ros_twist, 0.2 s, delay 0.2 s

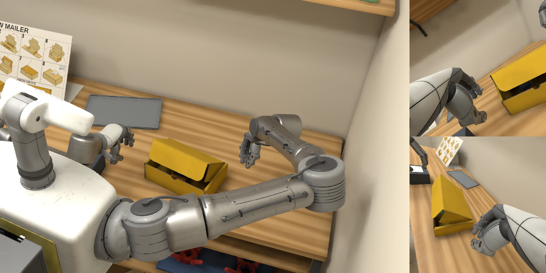R 663 -256 975, -22 8 -97, 73 68 -10, 9, tips 17 40 133, 25 65 134, 7 65 134, -11 67 131. L 541 118 964, 37 -5 -93, -93 -5 -37, 38, tips 14 -21 134, 25 -75 135, 7 -75 135, -11 -75 131. Base. Camera -467 -565 2111, 69 28 -67, 42 -90 6

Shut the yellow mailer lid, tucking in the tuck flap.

right_twist: {linear: {x: 0.000, y: 0.000, z: 0.000}, angular: {x: 0.00, y: 0.00, z: 0.00}}
right_gripper: {position: 0.015}
right_thumb: {thumb_x: 0.000, thumb_y: 0.000, thumb_z: 0.000}
right_index: {index_x: 0.000, index_y: 0.000, index_z: 0.000}
right_middle: {middle_x: 0.000, middle_y: 0.000, middle_z: 0.000}
right_ring: {ring_x: 0.000, ring_y: 0.000, ring_z: 0.000}
left_twist: {linear: {x: 0.000, y: 0.000, z: 0.000}, angular: {x: 0.00, y: 0.00, z: 0.00}}
left_gripper: {position: 0.020}
left_thumb: {thumb_x: 0.002, thumb_y: -0.068, thumb_z: -0.015}
left_index: {index_x: -0.005, index_y: 0.042, index_z: -0.011}
left_middle: {middle_x: 0.000, middle_y: 0.025, middle_z: -0.001}
left_ring: {ring_x: 0.000, ring_y: 0.000, ring_z: 0.000}
cmd_vel: {linear: {x: -0.163, y: -0.057}, angular: {z: 0.13}}
